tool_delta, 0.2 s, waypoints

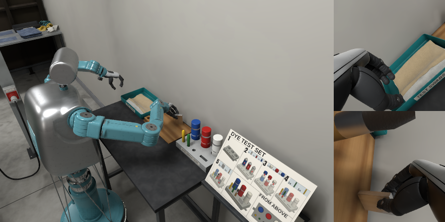R 19 966 1322, 58 81 4, 7 -10 99, 8, tips 17 34 125, 21 57 126, 5 57 125. L -376 847 1526, 12 99 7, -85 14 -52, 33, tips 15 -23 124, 21 -71 125, 4 -71 125. Base. Camera 1038, -2 57 82, 100 4 0

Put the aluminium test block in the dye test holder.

R500500500500500500502t500498500i499501500m500502500 L500500500500500500501t500500500i500500500m500500500 B500500500
